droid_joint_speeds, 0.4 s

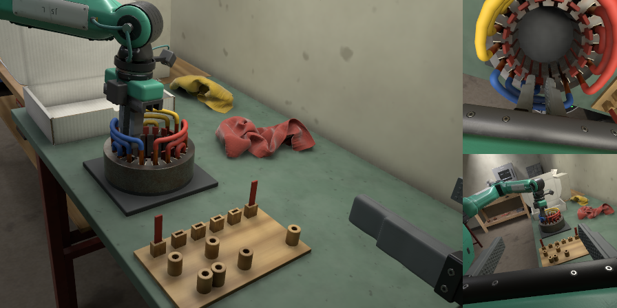R joints 25 34 15 121 -63 82 -23, 467 -246 316, 16 99 -7, 98 -16 -12, 110. L joints 97 59 -99 109 -83 89 57, 527 313 101, -10 -2 -99, 14 -99 0, 16. Torso joints 572. Camera 170 -353 496, 59 64 -48, 76 -64 9

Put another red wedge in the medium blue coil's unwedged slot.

[0.00, 0.00, 0.00, 0.00, 0.00, 0.00, 0.00, 0.00, 0.08, -0.01, 0.07, -0.02, 0.09, 0.12, -0.01, 0.86, 0.000]
